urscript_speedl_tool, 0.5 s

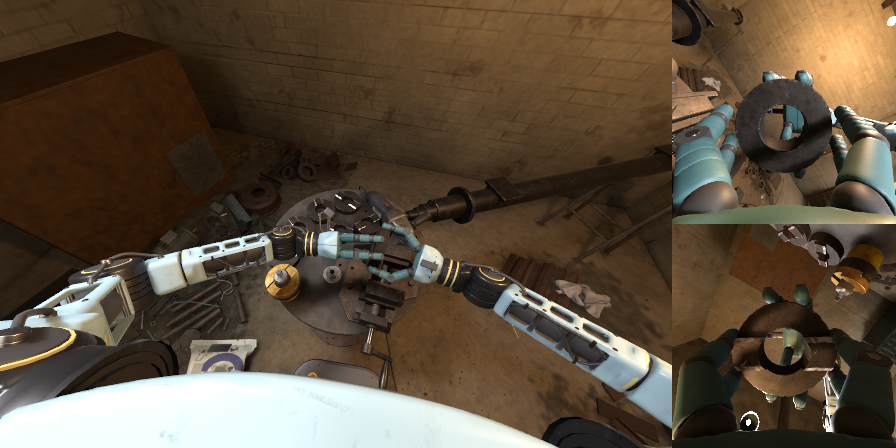R 108 470 266, -88 11 45, -35 49 -80, 90, tips 19 -53 132, 19 53 131, -19 52 132, -19 -52 132. L 91 471 271, 100 0 -6, -3 -86 -51, 106, tips 18 61 131, 19 -62 131, -19 -61 132, -19 61 131. Base. Head 9 54. Camera 1472, 0 81 59, 100 0 0

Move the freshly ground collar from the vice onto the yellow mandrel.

speedl(in_tool([0.000, 0.000, 0.000, 0.00, 0.00, 0.00]), a=5) # right
rq_move(83) # right
set_thumb([0.000, 0.000, 0.000]) # right
set_index([0.002, 0.000, 0.000]) # right
set_middle([0.000, 0.000, 0.000]) # right
set_ring([0.000, 0.000, 0.000]) # right
speedl(in_tool([0.000, 0.000, 0.000, 0.00, 0.00, 0.00]), a=5) # left
rq_move(107) # left
set_thumb([0.000, -0.036, 0.002]) # left
set_index([0.000, 0.048, 0.002]) # left
set_middle([0.000, 0.049, 0.003]) # left
set_ring([0.000, -0.052, 0.003]) # left
set_base([0.000, 0.000, 0.000])
set_head([0.00, 0.00])
